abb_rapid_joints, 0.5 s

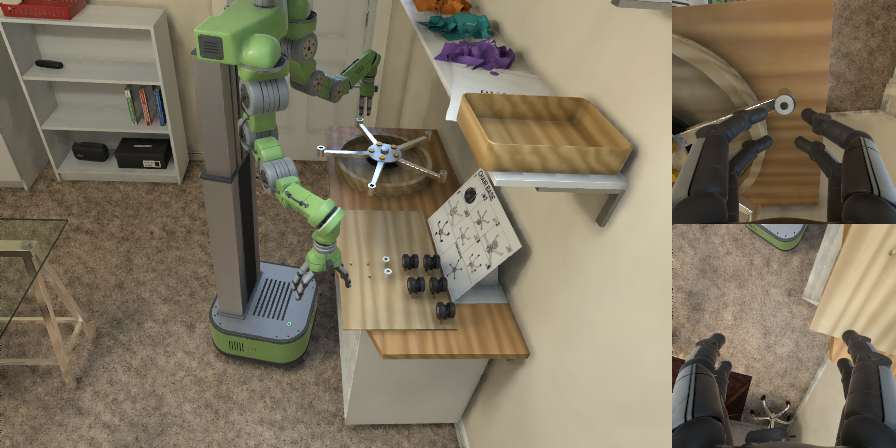R joints 52 -21 78 53 124 142 41, 326 -511 975, 0 0 -100, 86 52 0, 126, tips 18 -74 147, 18 74 147, -18 74 147, -18 -74 147. L joints 64 25 23 55 134 129 -13, 312 672 917, 0 0 -100, -12 99 0, 36, tips 19 26 146, 18 -26 146, -18 -21 145, -18 21 145. Torso joints 787. Base. Camera 444 -1398 1978, -8 75 -65, 98 16 7
T_ROB_R: MoveAbsJ [52.0,-21.4,78.5,53.1,124.3,142.4,41.1], vmax, fine, tool0;
T_ROB_R: g_MoveTo 126.1;
T_ROB_R: Set_thumb [18.4,-73.8,146.7];
T_ROB_R: Set_index [18.4,73.7,146.7];
T_ROB_R: Set_middle [-18.4,73.7,146.7];
T_ROB_R: Set_ring [-18.4,-73.7,146.7];
T_ROB_L: MoveAbsJ [64.0,25.3,23.0,54.5,133.9,128.8,-13.3], vmax, fine, tool0;
T_ROB_L: g_MoveTo 36.2;
T_ROB_L: Set_thumb [18.6,26.3,146.5];
T_ROB_L: Set_index [18.4,-25.9,146.3];
T_ROB_L: Set_middle [-18.4,-20.7,145.1];
T_ROB_L: Set_ring [-18.4,20.6,145.1];
Set_torso [787.4];
Set_base [0.0,0.0,0.0];

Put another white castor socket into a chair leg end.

T_ROB_L: MoveAbsJ [64.0,25.2,24.2,54.4,132.5,130.9,-14.6], vmax, fine, tool0;
T_ROB_L: g_MoveTo 37.0;
T_ROB_L: Set_thumb [18.6,27.0,146.4];
T_ROB_L: Set_index [18.4,-26.0,146.3];
T_ROB_L: Set_middle [-18.4,-26.4,146.3];
T_ROB_L: Set_ring [-18.4,26.1,146.5];
Set_base [0.1,-0.6,0.0];
